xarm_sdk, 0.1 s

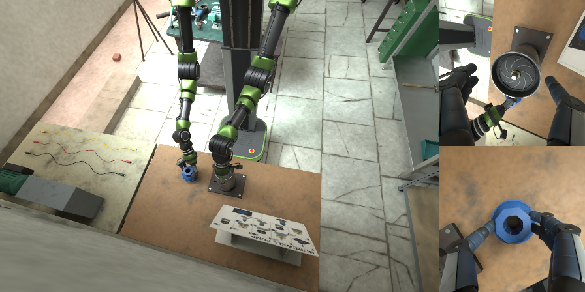R 669 -165 881, 35 -18 -92, -44 -90 0, 54, tips 0 -35 145, 12 36 146, -12 36 147. L 675 70 1043, -28 -3 -96, 95 10 -28, 115, tips 0 67 145, 12 -65 146, -12 -66 147. Base. Camera 1019 224 1961, -44 -21 -87, -24 96 -10
right.set_servo_cartesian([669.1, -164.9, 881.0, 179.9, -23.3, -26.4])
right.set_gripper_position(362)
right.move_thumb(0.0, -35.0, 145.2)
right.move_index(11.5, 35.9, 146.5)
right.move_middle(-11.5, 35.9, 146.7)
left.set_servo_cartesian([674.9, 69.8, 1042.7, -163.5, -0.1, 95.8])
left.set_gripper_position(776)
left.move_thumb(0.0, 66.7, 145.5)
left.move_index(11.5, -65.3, 146.4)
left.move_middle(-11.5, -65.9, 146.8)
base.move(0.0, 0.0, 0.0)

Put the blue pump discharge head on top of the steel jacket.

right.set_servo_cartesian([668.3, -165.2, 881.3, 179.8, -23.8, -26.0])
right.set_gripper_position(238)
right.move_thumb(0.0, -27.6, 145.2)
right.move_index(11.5, 34.9, 146.5)
right.move_middle(-11.5, 34.9, 146.7)
left.set_servo_cartesian([659.1, 112.2, 1067.0, -163.0, -0.4, 103.8])
left.set_gripper_position(785)
left.move_thumb(0.0, 67.8, 145.2)
left.move_index(11.5, -66.4, 146.1)
left.move_middle(-11.5, -66.9, 146.4)
base.move(-0.2, -0.2, 0.0)
